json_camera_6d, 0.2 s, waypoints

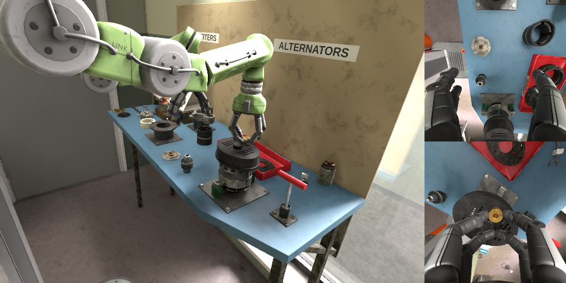R 102 -5 744, -4 90 43, 94 18 -28, 19, tips 18 -16 146, 18 18 146, -18 5 141, -18 -6 142. L -86 -105 915, -4 90 43, 82 -22 53, 126, tips 19 74 147, 18 -73 147, -18 -73 147, -18 74 147. Base. Camera 500, 4 -90 -43
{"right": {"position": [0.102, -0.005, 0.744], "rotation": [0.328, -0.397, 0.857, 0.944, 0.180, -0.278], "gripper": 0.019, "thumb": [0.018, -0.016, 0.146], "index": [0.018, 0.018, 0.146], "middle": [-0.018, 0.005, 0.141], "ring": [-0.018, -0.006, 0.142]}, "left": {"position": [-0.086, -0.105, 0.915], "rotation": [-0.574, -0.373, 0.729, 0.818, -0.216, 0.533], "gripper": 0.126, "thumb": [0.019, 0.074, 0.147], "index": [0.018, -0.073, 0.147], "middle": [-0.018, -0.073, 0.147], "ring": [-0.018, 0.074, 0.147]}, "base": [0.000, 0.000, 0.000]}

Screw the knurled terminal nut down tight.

{"right": {"position": [0.100, -0.006, 0.745], "rotation": [0.449, -0.369, 0.814, 0.893, 0.230, -0.388], "gripper": 0.004, "thumb": [0.018, 0.005, 0.135], "index": [0.018, -0.015, 0.129], "middle": [-0.018, -0.012, 0.132], "ring": [-0.018, 0.011, 0.132]}, "left": {"position": [-0.086, -0.105, 0.915], "rotation": [-0.574, -0.374, 0.729, 0.818, -0.216, 0.533], "gripper": 0.126, "thumb": [0.019, 0.074, 0.147], "index": [0.018, -0.073, 0.147], "middle": [-0.018, -0.073, 0.147], "ring": [-0.018, 0.075, 0.147]}, "base": [0.000, 0.000, 0.000]}
